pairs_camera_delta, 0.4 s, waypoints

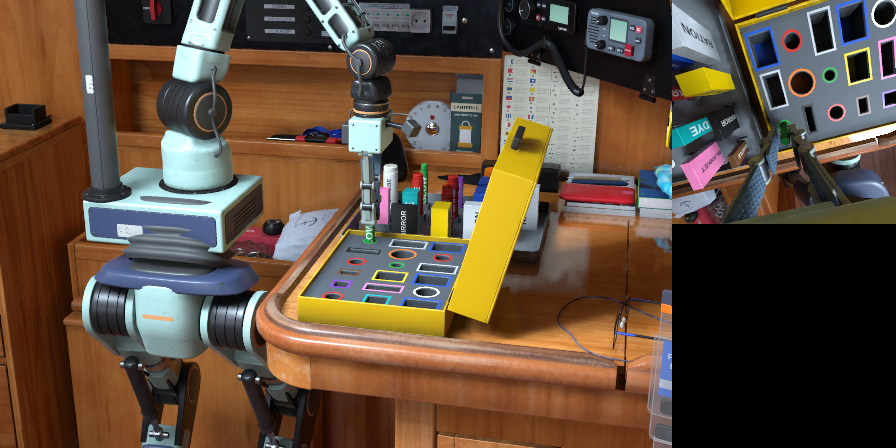R 64 -23 1897, 1 94 34, -27 33 -91, 20. Base. Camera 720, -1 -94 -34

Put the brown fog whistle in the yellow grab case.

position x=+0 y=-52 z=-13
